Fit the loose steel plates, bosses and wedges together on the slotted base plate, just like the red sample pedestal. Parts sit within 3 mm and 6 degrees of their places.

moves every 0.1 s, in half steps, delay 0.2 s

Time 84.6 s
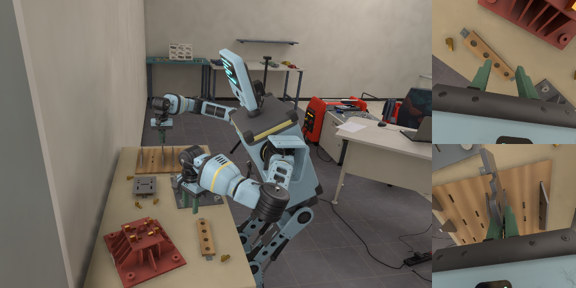C523 R438666629500600501402500481006e478628692 L485669490500600500430500571044e550631451

R563512420498498500500
R563512420498496500500e482500452
R565510420e482498444
R565510420500498500500e483500438
R564510418500496500500e484500430
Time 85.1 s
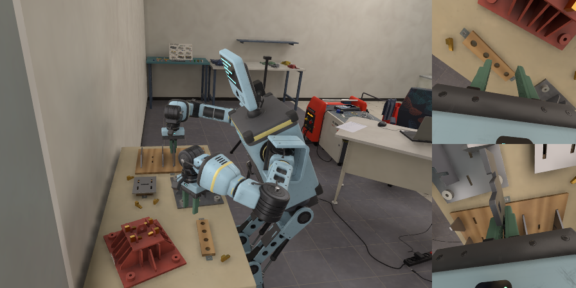C523 R458670605500600500403500478006e472630677 L485669490500600500430500571044e550631451

R563512420e487502426
R560518426500498498500e491506427
R555526433500496500500e494512432
R537548452e498524457
R521568473e500536480
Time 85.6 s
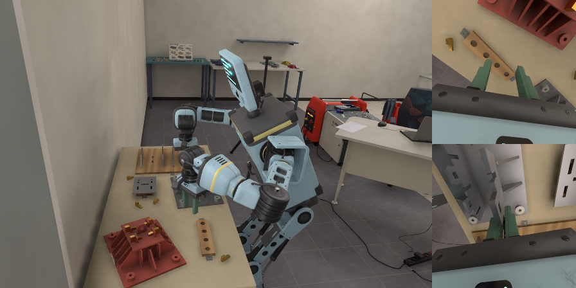C523 R475675583500600501403500475006e469631658 L485668490500600500430500571044e550631451

R508566491e501536494
R502556500e500532500
R498528500e500516500
R500506500e500504500
Re500496500
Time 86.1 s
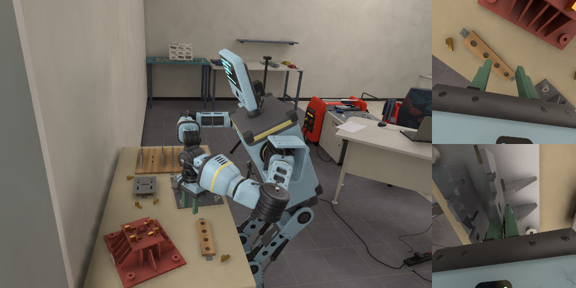C523 R479690578500600500403500474006e469639655 L485669490500600500430500571044e550631451

hold
R500498500
R496504499
R492510501
R494510501500502498500
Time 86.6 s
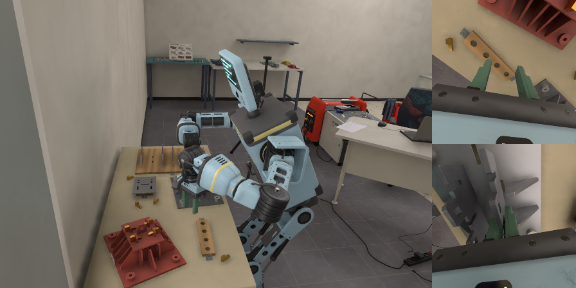C523 R479692578500600500403500474006e469640655 L485669490500600500430500571044e550631451

R498508500
R500508500
R502510500
hold
hold
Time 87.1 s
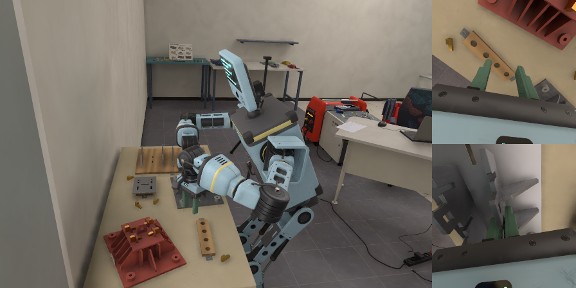C523 R478696578501600500403501475006e469642655 L486669490500600500430500571044e550631451

hold
R500504500500500500516
hold
hold
hold
hold
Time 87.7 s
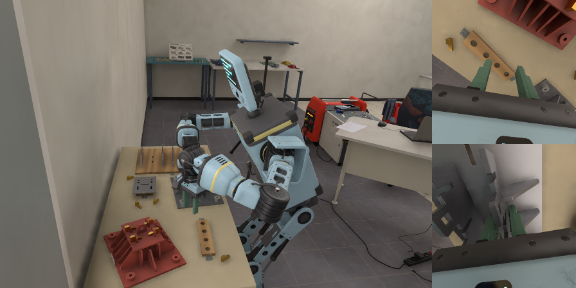C523 R478696578500600500403500475022e469642655 L486669490500600500430500571044e550631451

hold
hold
hold
hold
hold
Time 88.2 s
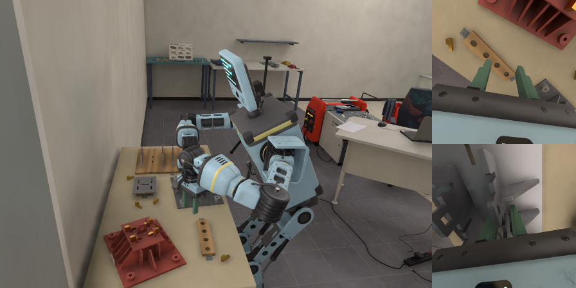C523 R478696578501600500403501475022e469642655 L486669490500600500430500571044e550631451

R500494500
R500468500
R500440502
R499420506
R496418513
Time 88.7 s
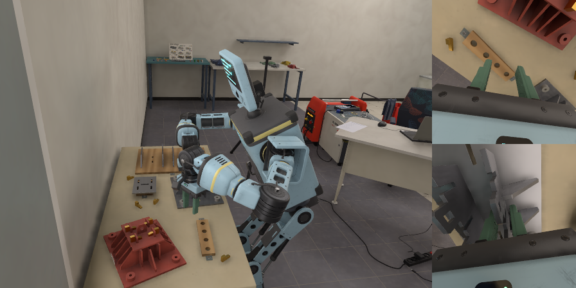C523 R478693578501600500403501475022e469641655 L486669490500600500430500571044e550631451

R487440540
R476468567
R468490586500502500500e511494587
R464504595500504500508e517500597
R464510599500504500500
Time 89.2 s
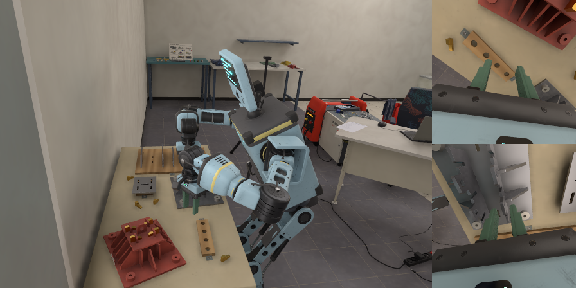C523 R475676587500600500403500475022e469632663 L486669490500600500430500571044e550631451

R464512599
R462510599500504500500
R462510599
R464510599500502500500
R464512599500504500500
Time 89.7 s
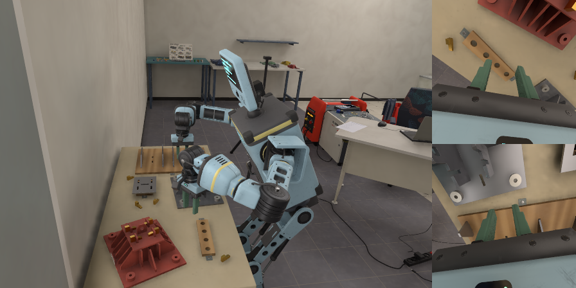C523 R465678614500600500402500478030e476634689 L486669490500600500430500571044e550631451

R462512599e548500570
R462512599502504500500e548496562
R462510599
R464510595500502500500
R471510580500502500500
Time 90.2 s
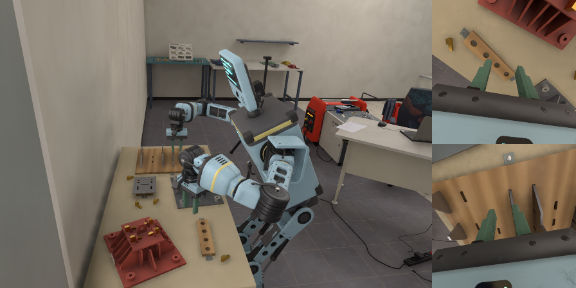C523 R453682644500600500402500482030e492635712 L486668490500600500430500571044e550631451

R477506559
R486502530500502500500
R496500509
hold
hold
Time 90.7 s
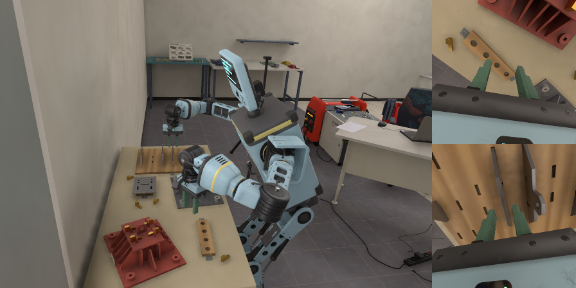C523 R447683660501600500401501483030e497636718 L486669491500600500430500571044e550631451

R500520500502500502500
R500540500
R500552500502500500500
R500550500
R500542500
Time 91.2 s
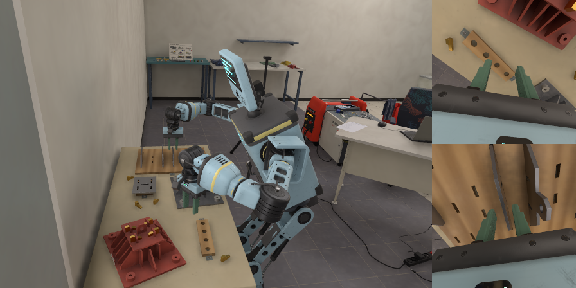C523 R447689660500600501401500483030e498638718 L486669490500600500430500571044e550631451

R500530500
R500516500
hold
hold
R500498500500500500470
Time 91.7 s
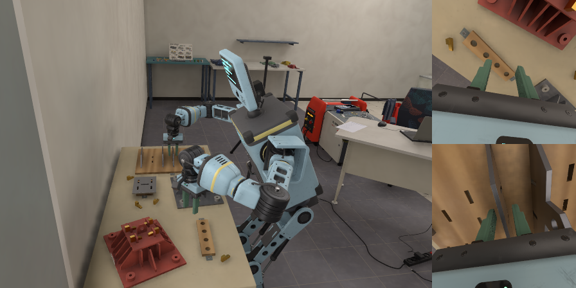C523 R447698660500600501401500483030e498641718 L486669490500600500430500571044e550631451

hold
hold
hold
hold
hold
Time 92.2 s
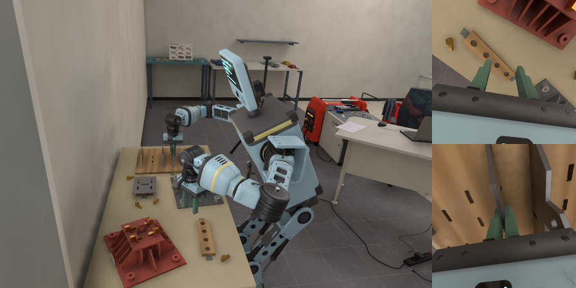C523 R447697660500600501401500483006e498641718 L486669490500600500430500571044e550631451

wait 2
R500478500
R501456496
R505444485500506500500e491476494
R514444468500512500500
R526452444500524500500
R537462421500536500500
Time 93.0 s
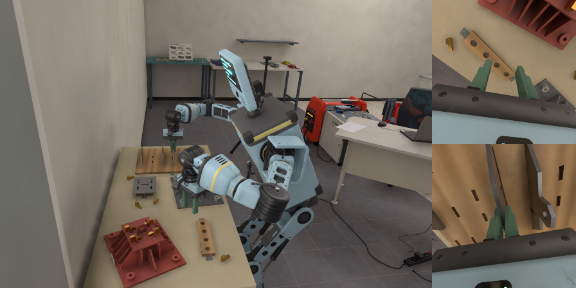C523 R448689658500600501401500486006e497638717 L486669491500600500430500571044e550631451

R541468410500542500500
R541466406500542500500
R544468404500542500500e453486443
R544468404498542500500e453480433
R542466404498542500500e456480431
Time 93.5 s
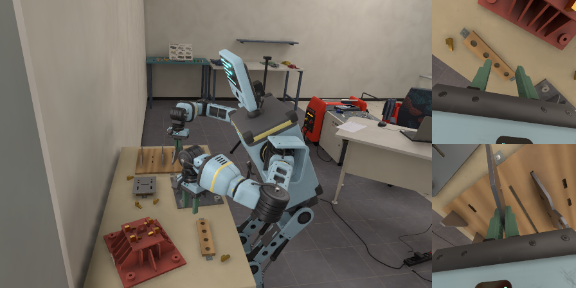C523 R458679635500600501402500522006e487635707 L485669490500600500430500571044e550631451

R544468404500542500500e457478423
R544468404500544500500e460476416
R544468404500544500500e465476412
R544472404498544500500e472474409
R544476404498544500500
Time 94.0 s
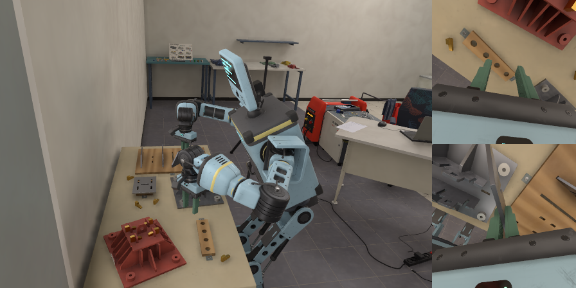C523 R470671609500600501419499559006e475630687 L485669490500600500430500571044e550631451

R544482402500544500500
R545488400500544500500
R545494400500544500500
R541498406500542500500
R535504421498536502500
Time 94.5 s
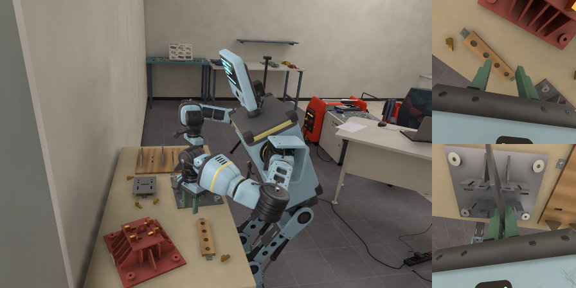C523 R484667579501600501454500589006e470623654 L485669490500600500430500571044e550631451

R527516440498530502500
R514534466
R504544489500504500500
R500530500
hold
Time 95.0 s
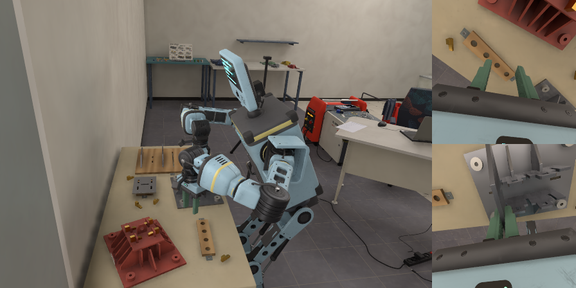C523 R490673565500600500474500597006e471623640 L486669490500600500430500571044e550631451

hold
hold
R500504500
R500512502498502498500
R500514502
R500510502
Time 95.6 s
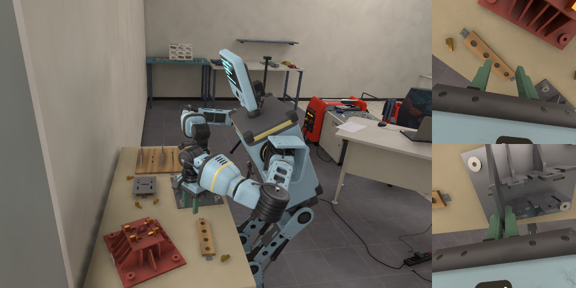C523 R490676565500600500474500597006e471627640 L486669490500600500430500571044e550631451

R502510500
R502510500
R500506500
hold
hold
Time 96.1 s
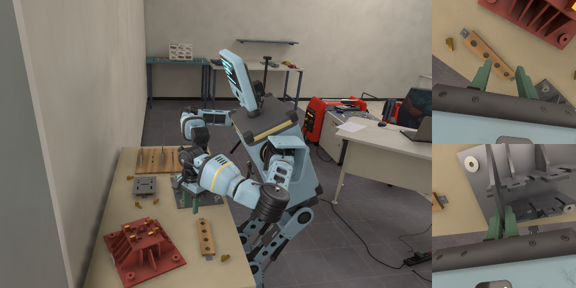C523 R490680565501600500475501597006e470629641 L486669490500600500430500571044e550631451

hold
R500510500
R500526500
R500534500
R500532500
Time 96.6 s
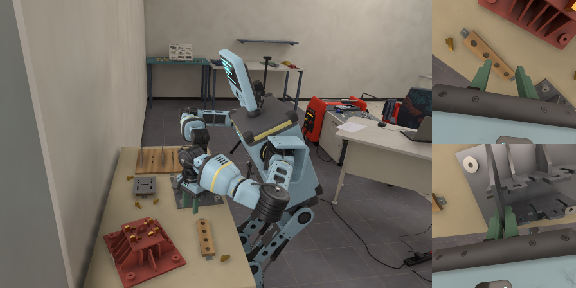C523 R490682565501600500475501597006e470629641 L486669490500600500430500571044e550631451

R500530500
R500530500
R500526500
R500520500
R500516500
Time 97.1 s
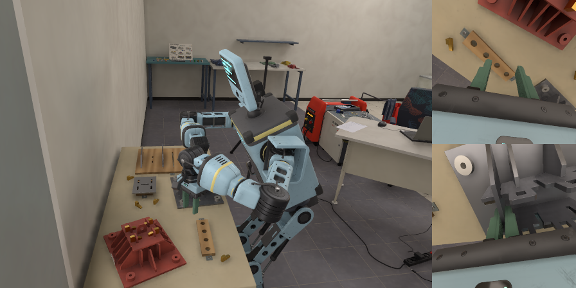C523 R490692565501600500475501597006e470635641 L486669490500600500430500571044e550631451

R500512500
R500506500
hold
hold
R500506502502500500516
hold
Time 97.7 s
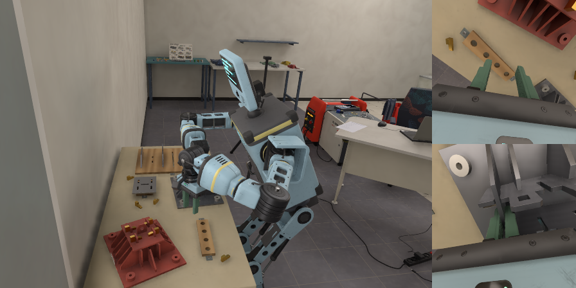C523 R490695565501600499475501597006e470637640 L486668490500600500430500571044e550631451

hold
hold
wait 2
R500466500
R500434500
R495418505498498500500e498452510
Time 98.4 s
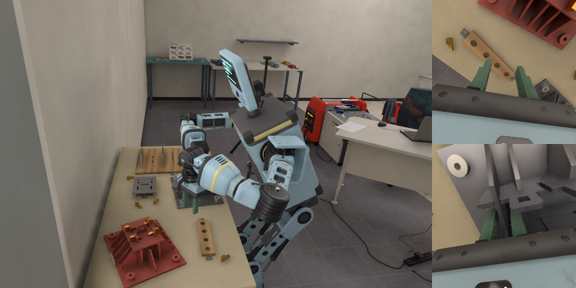C523 R490696565501600500475500597022e470637640 L486669490500600500430500571044e550631451

R487418514500496498500e499452518
R470440531500486500500e498468534
R453470548500474500508e496484556
R438492564500466500500e495500572
R426498572500464500500
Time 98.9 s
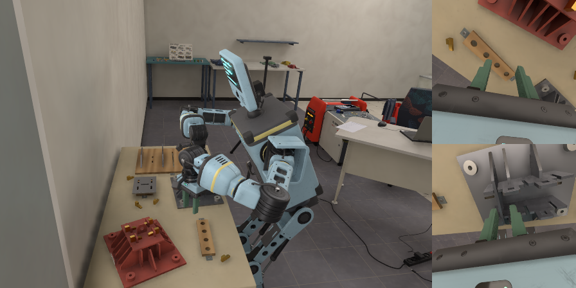C523 R487677569501600500470501595022e470627645 L486668490500600500430500571044e550631451

R423500575500464500500
R423502575500462500500
R425506576500462500500
R426506574500464500500
R426506574500464502500
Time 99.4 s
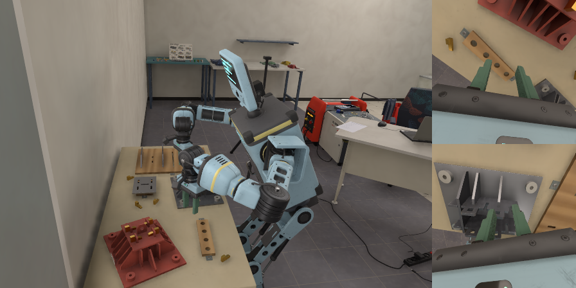C523 R467676588501600500440501580030e470628665 L486669490500600500430500571044e550631451

R426508574500462502500
R425510576500462502500
R425510576500462500500
R424508574500464500500
R424508574500464502500
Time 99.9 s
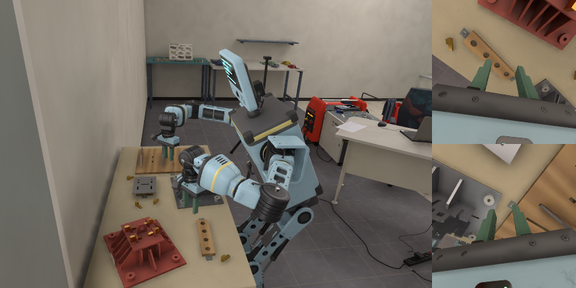C523 R444679611501600500414501551030e474632683 L486669490500600500430500571044e550631451

R425508576500462502500e508496522
R425510576502462502500
R426508574502462502500
R426508574500462502500
R426508574500464502500
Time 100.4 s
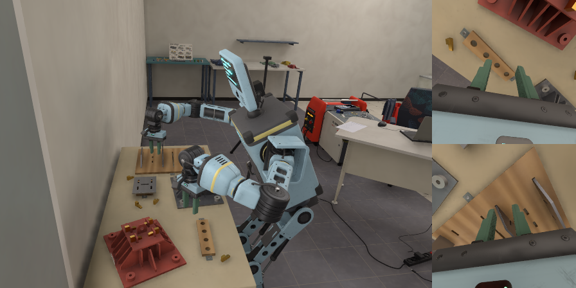C523 R425681630501600500402501522030e476632688 L486669490500600500430500571044e550631451

R428510572500464502500
R438508560500470502500
R453504544502478502500
R474502522502486502500
hold
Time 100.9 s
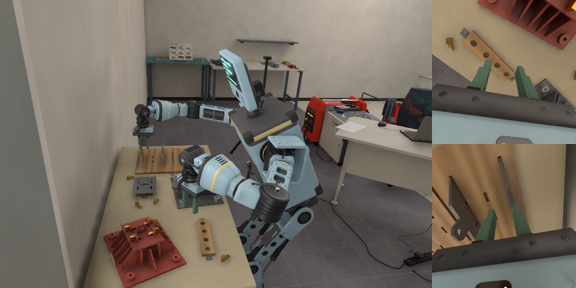C523 R405684651501600500401501487030e474632683 L486669490500600500430500571044e550631451

hold
hold
R500520498
R500540498502500500500
R500552500
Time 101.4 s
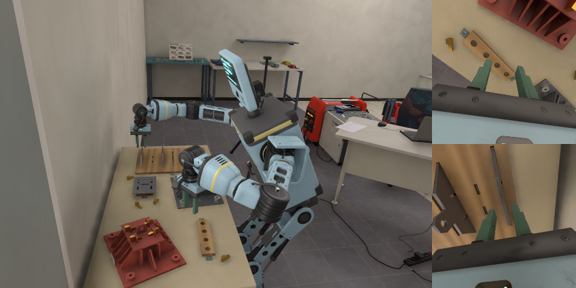C523 R403684652500600500401500483030e474632683 L486669490500600500430500571044e550631451

R500550500
R500542500
R500530500
R500516500
hold
